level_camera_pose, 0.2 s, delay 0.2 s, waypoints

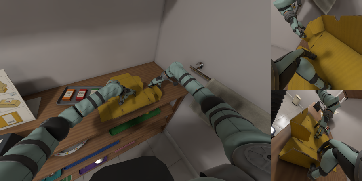R 138 516 498, -9 99 7, -99 -9 -8, 24, tips 13 12 90, 14 59 91, 5 37 62. L -38 548 431, -8 99 14, -82 1 -57, 81, tips 13 9 102, 18 -89 104, 3 -90 105. Base. Head -13 43. Camera 1421, 1 74 68, 100 -2 0
R535629374491599507401491492024t500500500i500500500m500500500 L491637358492599514418501443081t500500500i500500500m500500500 B500500500 E500500

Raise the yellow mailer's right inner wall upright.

R537630374491599508401491492020t501500500i501492500 L490639358492599514418501443081t503496500i500501501m500499500
